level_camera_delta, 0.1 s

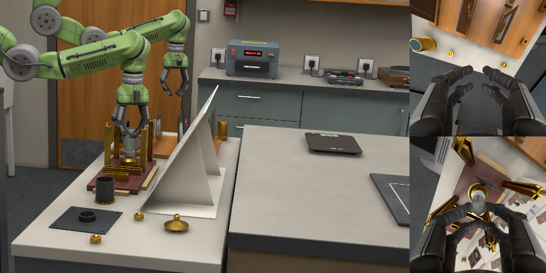R -193 419 1619, 0 100 0, 91 0 41, 19, tips 19 -16 146, 18 19 146, -18 5 143, -18 -6 143. L -94 372 2087, 0 100 0, -98 0 -20, 17, tips 18 16 147, 18 -16 147, -18 -16 147, -18 15 146. Base. Camera 543, 1 25 97, 100 -6 0

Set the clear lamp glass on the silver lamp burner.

R500503500500500500485t500519492i500473488m500483491r500517491 L500500500500500500501t500501499i500499500m500500500r500500500 B500500500
